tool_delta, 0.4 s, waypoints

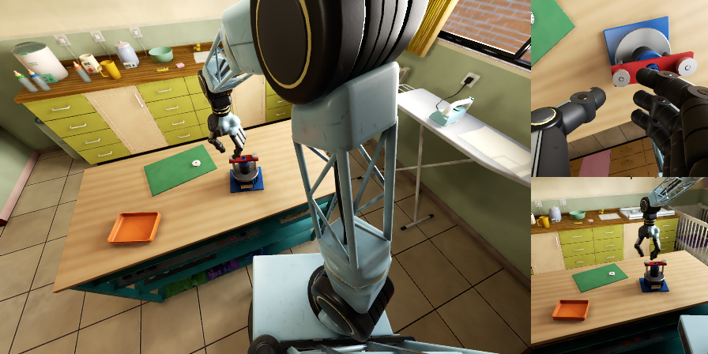R -152 548 567, -1 100 0, 99 1 -12, 34, tips 0 -30 176, 30 28 178, 0 28 178, -30 28 178. Camera 784, 0 79 61, 100 0 0

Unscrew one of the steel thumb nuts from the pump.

R503502504499500517501t500500500i500500500m500500500r500500500
